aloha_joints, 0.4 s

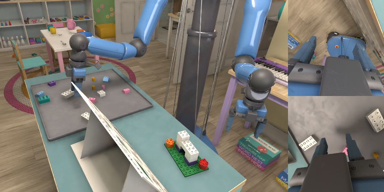R joints 32 19 92 -2 -101 11, 501 -493 896, 13 -13 -98, -70 -72 0, 47. L joints 2 10 100 0 -110 -2, 491 228 866, 0 0 -100, 0 -100 0, 94. Torso joints 700. Base. Camera 1198 21 1394, -82 -23 -53, -29 96 4
[0.029, 0.177, 1.748, 0.001, -1.924, -0.029, 1.00, 0.567, 0.336, 1.609, -0.035, -1.764, 0.197, 0.50, 0.700, 0.000, 0.000, 0.000]

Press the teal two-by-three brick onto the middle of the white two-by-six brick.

[0.029, 0.177, 1.747, 0.000, -1.924, -0.029, 1.00, 0.727, 0.485, 1.347, -0.005, -1.605, 0.029, 0.50, 0.700, 0.000, 0.000, 0.000]
